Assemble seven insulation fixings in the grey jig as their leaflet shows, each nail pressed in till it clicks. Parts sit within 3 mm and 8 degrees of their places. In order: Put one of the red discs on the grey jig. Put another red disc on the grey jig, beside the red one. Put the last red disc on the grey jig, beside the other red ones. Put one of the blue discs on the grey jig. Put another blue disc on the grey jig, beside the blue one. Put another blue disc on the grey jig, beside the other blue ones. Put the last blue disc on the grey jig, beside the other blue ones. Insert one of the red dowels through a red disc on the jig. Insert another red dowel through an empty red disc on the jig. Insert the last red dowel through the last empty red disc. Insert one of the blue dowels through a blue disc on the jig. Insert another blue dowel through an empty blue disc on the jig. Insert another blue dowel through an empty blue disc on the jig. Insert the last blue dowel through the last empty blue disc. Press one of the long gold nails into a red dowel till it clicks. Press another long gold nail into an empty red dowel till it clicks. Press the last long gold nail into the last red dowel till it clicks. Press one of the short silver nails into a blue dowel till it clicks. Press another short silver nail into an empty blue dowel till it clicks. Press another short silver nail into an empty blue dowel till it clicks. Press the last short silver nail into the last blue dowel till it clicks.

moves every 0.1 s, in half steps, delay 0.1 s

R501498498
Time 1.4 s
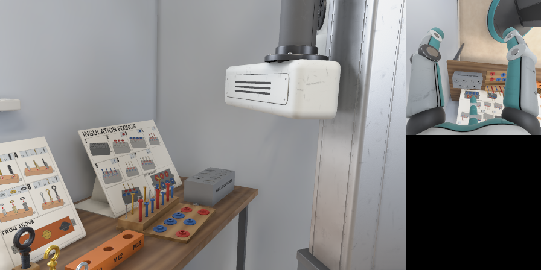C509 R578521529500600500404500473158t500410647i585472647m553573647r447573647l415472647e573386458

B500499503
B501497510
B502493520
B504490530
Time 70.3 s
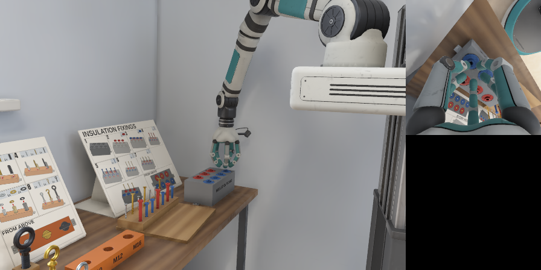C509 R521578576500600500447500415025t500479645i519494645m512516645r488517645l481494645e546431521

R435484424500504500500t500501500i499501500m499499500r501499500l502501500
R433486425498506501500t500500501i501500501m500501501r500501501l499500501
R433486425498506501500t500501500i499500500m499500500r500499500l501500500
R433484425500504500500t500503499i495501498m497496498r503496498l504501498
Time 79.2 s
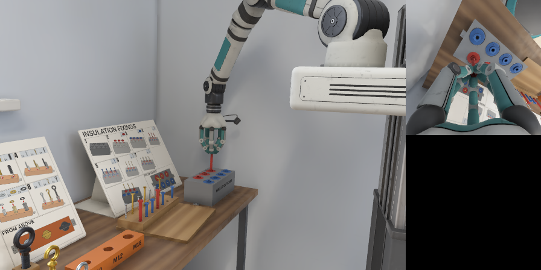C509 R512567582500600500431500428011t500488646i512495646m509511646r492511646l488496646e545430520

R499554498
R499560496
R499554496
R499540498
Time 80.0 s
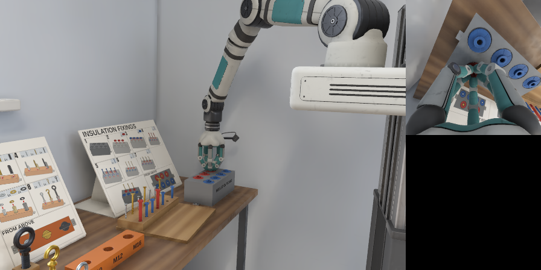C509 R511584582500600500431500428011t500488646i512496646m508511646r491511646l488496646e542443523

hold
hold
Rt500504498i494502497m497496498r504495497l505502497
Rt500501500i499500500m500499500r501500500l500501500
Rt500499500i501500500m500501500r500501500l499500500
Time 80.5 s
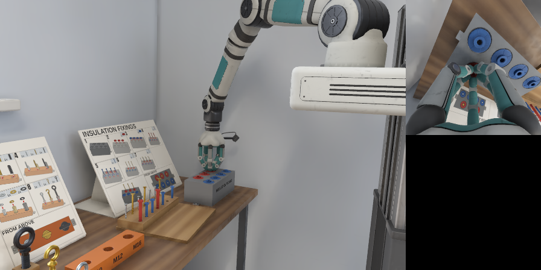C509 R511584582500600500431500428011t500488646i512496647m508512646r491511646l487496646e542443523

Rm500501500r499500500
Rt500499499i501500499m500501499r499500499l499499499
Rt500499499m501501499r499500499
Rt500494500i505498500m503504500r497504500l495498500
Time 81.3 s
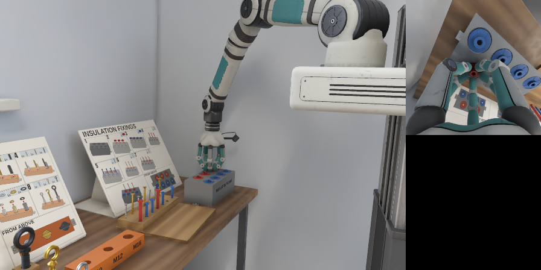C509 R511584582500600500431500428026t500479646i519494646m512517646r487517646l481493646e542443523

R501464497
R494448483
R478444459
R463456437
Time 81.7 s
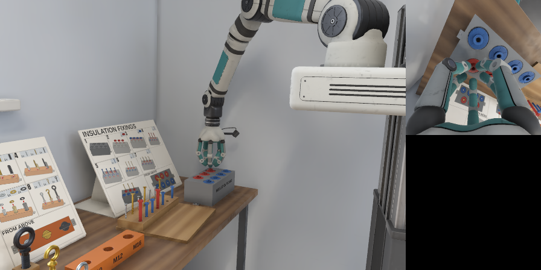C509 R510576579500600500431500428027t500479647i520493646m513517647r487517646l479493647e542434520

R455476421500498500500
R451490412
R449492412
R449492412500498500500
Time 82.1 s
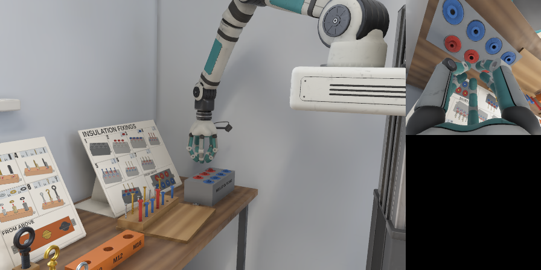C509 R499571562500600500432500427027t500479647i520493646m513517647r487517646l479493647e535426511

R451494412
R449492412498498501500
R449492412
R449492412498498501500
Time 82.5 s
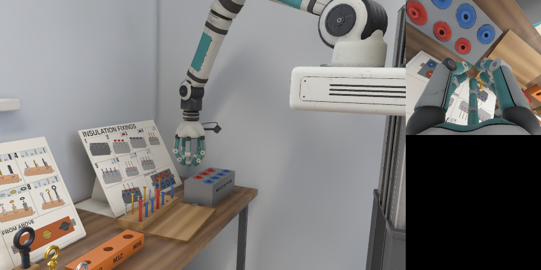C509 R488570543500600500433500426027t500479647i520493646m513517647r487517646l479493647e527422501

R451494412
R451494412500498500500
R450492414
R453492417
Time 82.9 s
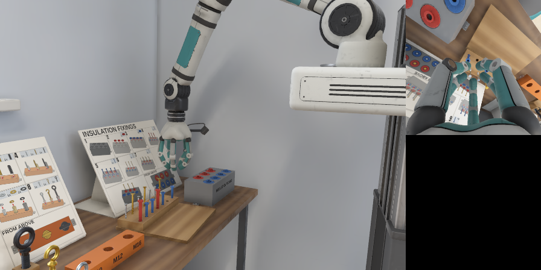C509 R476569524500600501434501425027t500479647i520493646m513517647r487517646l479493647e520420491

R456494425498498501500
R466496440
R477496457
R486496473
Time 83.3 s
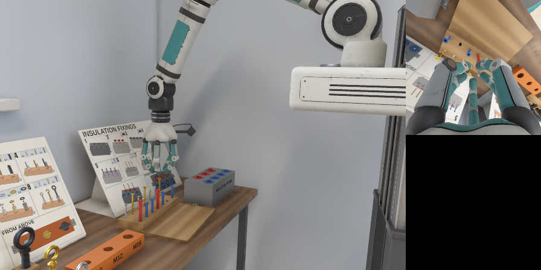C509 R467568509500600500434500425027t500479647i520493646m513517647r487517646l479493647e516419483

hold
hold
hold
R503498501
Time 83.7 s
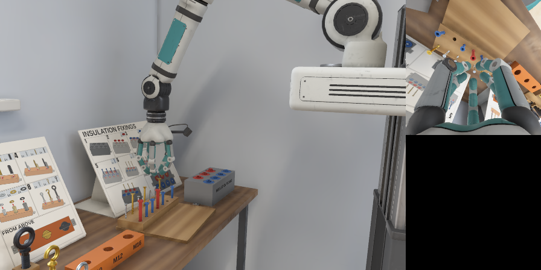C509 R466568506500600500434500425027t500479647i520493646m513517647r487517646l479493647e515419482

hold
R503498503
hold
hold
hold
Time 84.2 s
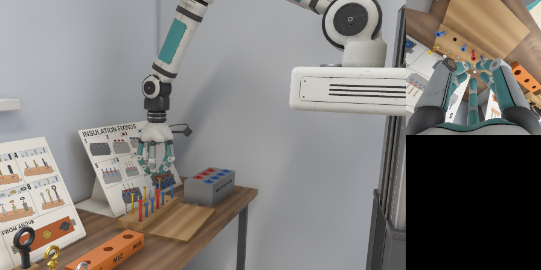C509 R466568507500600500434500425027t500479647i520493646m513517647r487517646l479493647e515419482

R507524502
R512548504
R512558504
R510554503
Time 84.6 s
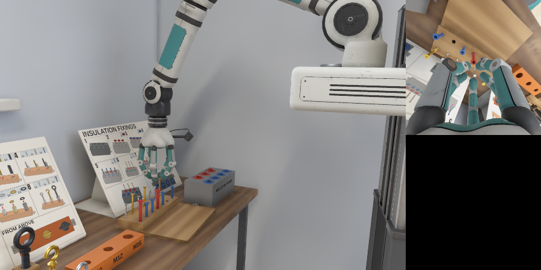C509 R467575507500600500434500425027t500479647i520493646m513517647r487517646l479493647e513425484

R506540500
R504524499
R502510499
hold
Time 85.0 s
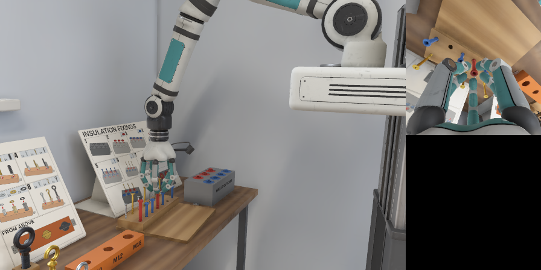C509 R468583507500600500434500425027t500479647i520493646m513517647r487517646l479493647e511430485

hold
Rt500503500i499501500m498498500r501499500l502501500
Rt500506500i496502501m496496500r503497501l506502500
Ri492503501r505494501l509503500
Rt500506500i495501500m496495500r503496500l506502500
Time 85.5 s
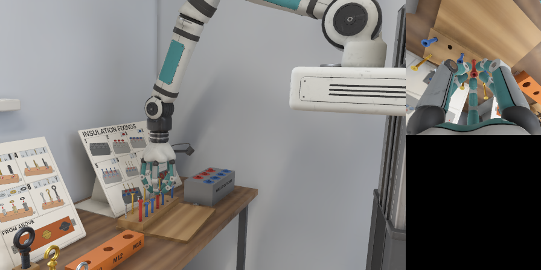C509 R468583507500600500434500425019t500483647i518495647m510515647r489515647l483495647e511430485

Rt500505499i494502499m497495499r504495499l506502499
Rt500502499m499498499
Rt500504497i492502496m496495496r505494496l507502496
Rt500507496i488504494m494491494r507491494l511503494
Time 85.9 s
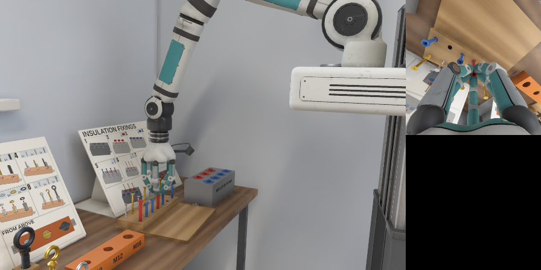C509 R468583507500600500434500425013t500486647i514496647m509512647r491512647l487496647e511430485

R503496501t500508495i487504492m493490493r508489492l513504492
R503486501r507490493l512504493
R502474499
R502460499
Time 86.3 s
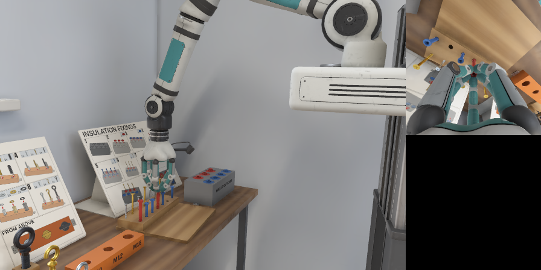C509 R468580507500600500434500425010t500487646i513496646m508511646r492511646l488496646e512428485

R502444499
R503424501
R503410503
R507402508
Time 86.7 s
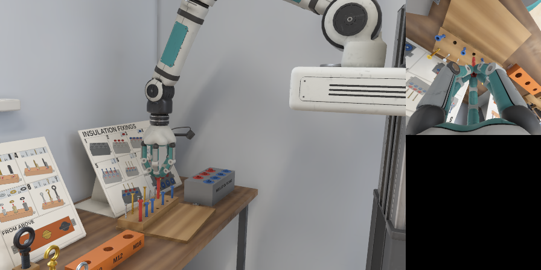C509 R468565508500600500434500425010t500487646i513496646m508511646r492511646l488496646e517416482

R514408520
R531440548500502500500
R547474578
R555494593499502498500
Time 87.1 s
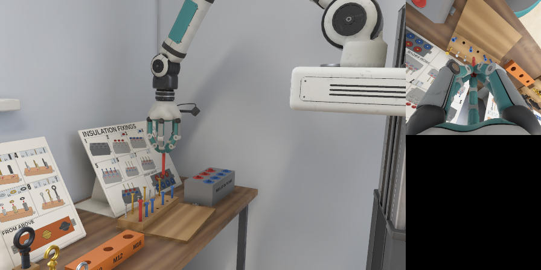C509 R474551517499600500434500425010t500487646i513496646m508511646r492511646l488496646e526407484

R554498595
R557500592500502500500
R556498590
R556498590502502499500
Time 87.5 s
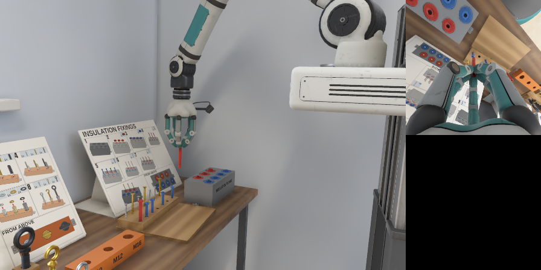C509 R486551538500600499433499426010t500487646i513496646m508511646r492511646l488496646e533409495

R554498591502502499500
R553498589500502500500
R552498585500502500500
R546498575502502499500
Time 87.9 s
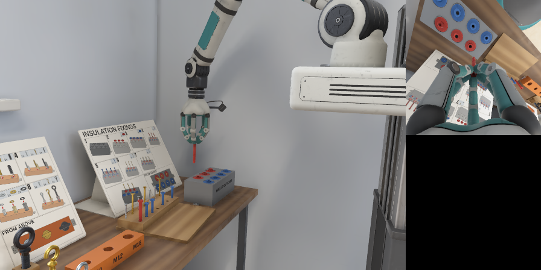C509 R496551556499600499432499427010t500487646i513496646m508511646r492511646l488496646e538412502

R539500562
R527502543t500506497i487503493m494492495
R517502528
R509502512
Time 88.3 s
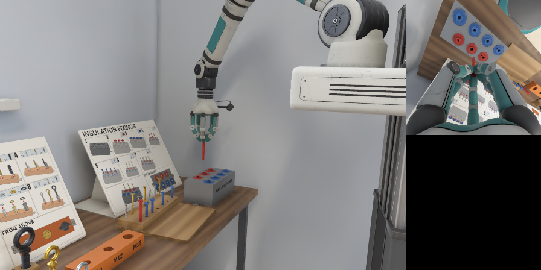C509 R504552569500600500431500427011t500487646i512496646m508511646r492511646l488496646e543416510

hold
hold
hold
R502496499
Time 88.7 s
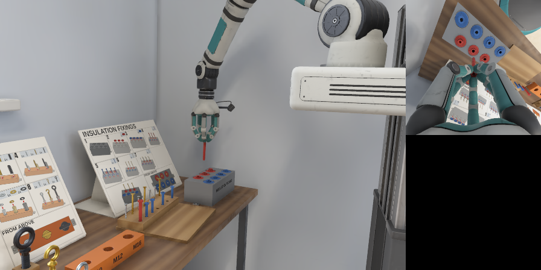C509 R504552569500600500431500427011t500487646i512495647m508511646r492510646l488496646e543416510

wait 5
R500498496i487505492m495492495
hold
hold
hold
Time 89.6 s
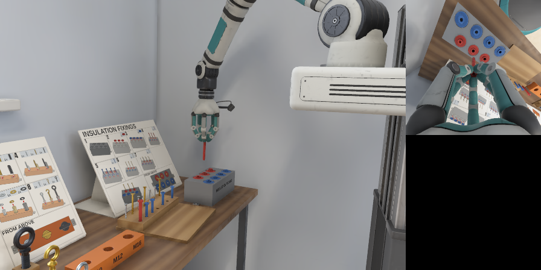C509 R504552569500600500431500427011t500487646i513496646m508511646r492510646l488496646e543416510

R504514499
R508528499
R508540499
R508544499
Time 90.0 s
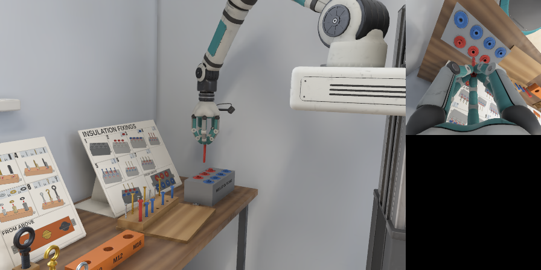C509 R504555569500600500431500427011t500487646i513496646m508511646r492510646l488496646e542418511

R506538500
R504528499
R501522497
R501520497
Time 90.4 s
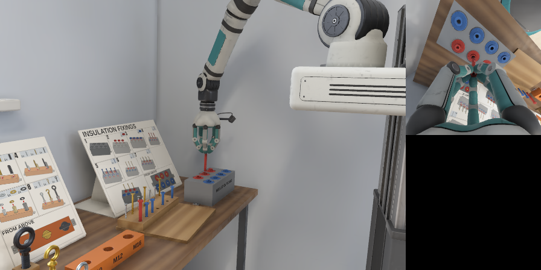C509 R505565569500600500431500428011t500487646i513496646m508511646r492510646l488496646e541424514

R499528498
R499542498
R499556498
R499562498
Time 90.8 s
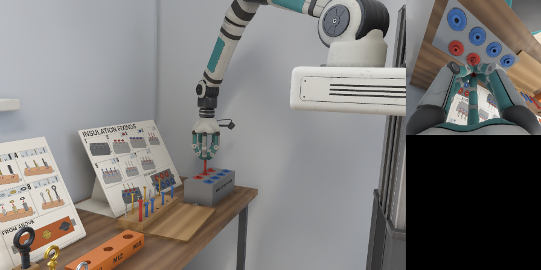C509 R505573569500600500431500427011t500487646i513496646m508511646r492510646l488496646e539431517

R501554497i486504491l513504492
R499538498
R501520497
hold
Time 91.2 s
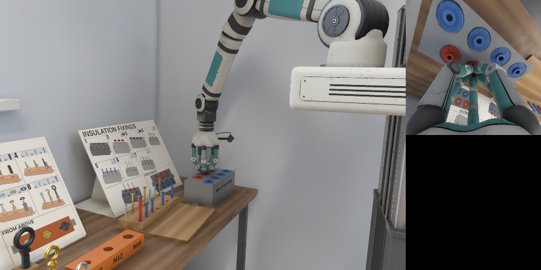C509 R504584569500600500431500427011t500487646i512496646m508511646r492510646l488496646e537438519

hold
R501500497
Rt500504498i490503494m496494496r505493495l509503494
Rt500501499i496501498m499498499r502497498l503501498
Rt500499500i501500500m500501500r500501500l499500500
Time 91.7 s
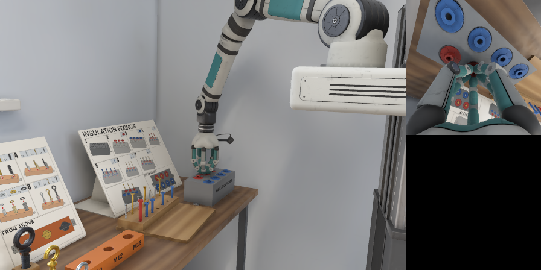C509 R505584569500600500431500428011t500487646i513496646m508511646r492510646l488496646e537438519

Rr500501500
Rt500499500i501500500m501501500r500501500
Rt500499500r499501500l499500500
Rt500497500i503499500m502502500r498502500l497499500
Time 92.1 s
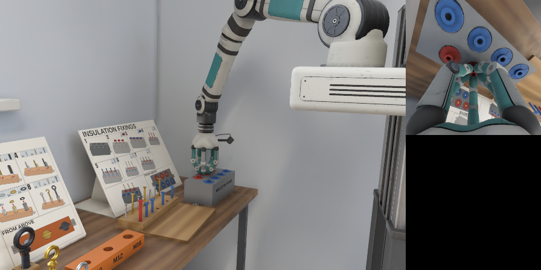C509 R505584569500600500431500427014t500485646i514495646m509513646r491512647l486495646e537438519

Rt500494500i506498500m503504500r496505500l493498500
Rt500494500i506498500r497504500l492498500
Ri504499500l495498500
R502494499r499502500l498499500
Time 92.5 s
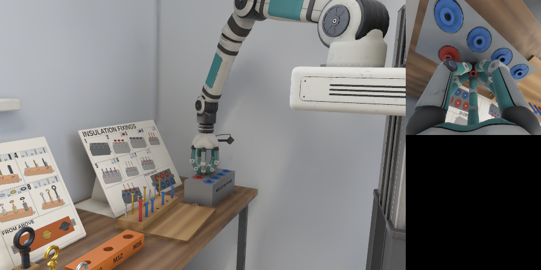C509 R505584569500600500431500427024t500480646i519494646m512516646r488516646l480494646e537439519

R501474497m501501500
R499454492
R487446471
R473450446
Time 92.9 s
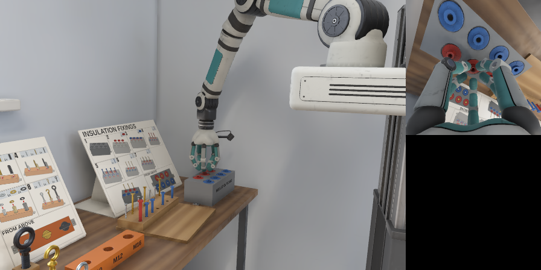C509 R504578568500600500431500428026t500479646i520494646m513517646r487517646l479493646e537431516

R461466425
R454484415500498500500
R452494409
R452494409
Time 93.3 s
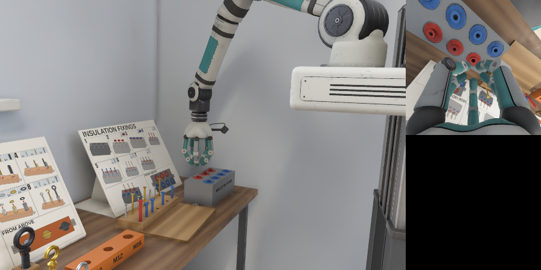C509 R495572551500600501432500427027t500479646i520494646m513517646r487517646l479493646e531424506

R452494409498498501500
R453492411
R453494411
R452494409500498500500
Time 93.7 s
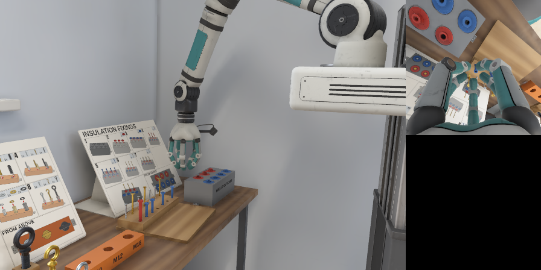C509 R484571532500600500432500426027t500479646i520494646m513517646r487517646l479493646e524420496

R454494408
R455494410498498501500
R453492411498498501500
R453492411
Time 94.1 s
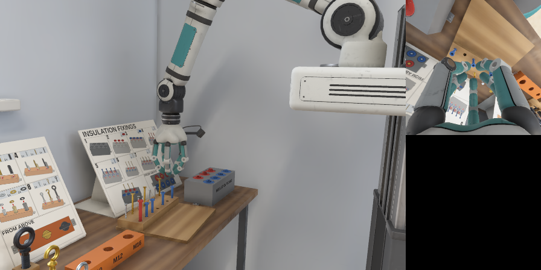C509 R473570512500600500433500425027t500479646i520494646m513517646r487517646l479493646e517419484

R453494411498498501500
R454494413
R458494420
R465494430
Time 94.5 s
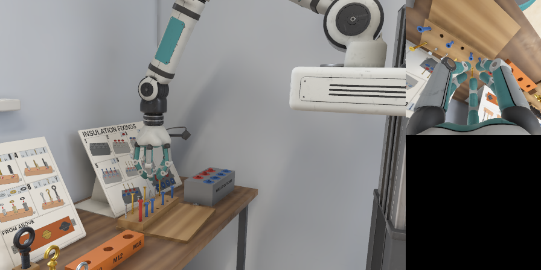C509 R463569492500600500434500425027t500479646i520494646m513517646r487517646l479493646e512419473

R473494446
R482496464
R492498484500498500500
hold
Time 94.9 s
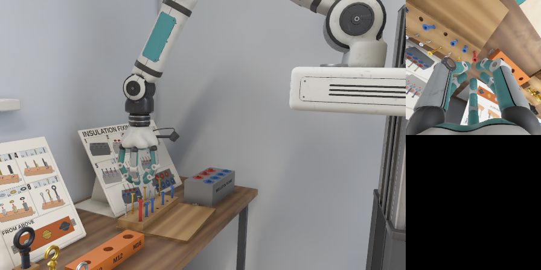C509 R457568481500600500434500425027t500479646i520494646m513517646r487517646l479493646e510419467

R503498501
hold
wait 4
R503498503
hold
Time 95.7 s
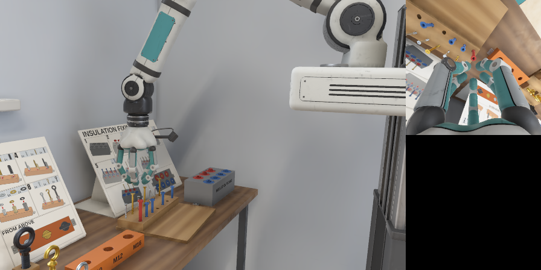C509 R457568481500600500435500424027t500479646i520494646m513517646r487517646l479493646e510419467

hold
hold
R508522503
R512548504
R511560502
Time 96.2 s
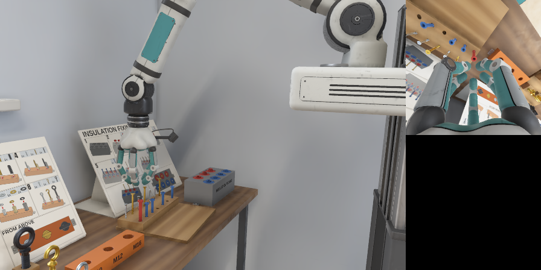C509 R457570482500600500435500424027t500479646i520494646m513517646r487517646l479493646e509420468

R509554501
R507540502
R503522503
R503508501
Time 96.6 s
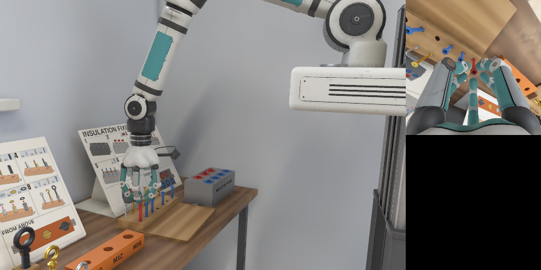C509 R459582482501600500435500424027t500479646i520494646m513517646r487517646l479493646e505430469

hold
hold
Ri499500500m499499500r501499500l501501500
Rt500504500i496501500m497496500r503496500l504502500
Rt500507500i492502500m495494500r505494500l507503500
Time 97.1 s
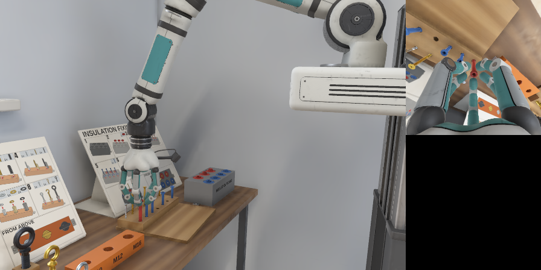C509 R459583482500600500435500424027t500479646i520494646m513517646r487517646l480493646e505430469

Rt500508500m497496500r503496500l507502500
Rt500503499i495502498m497496498r503496498l505501498
Rt500500501i499500500m499499500r501499500l501500500
Rm498497500
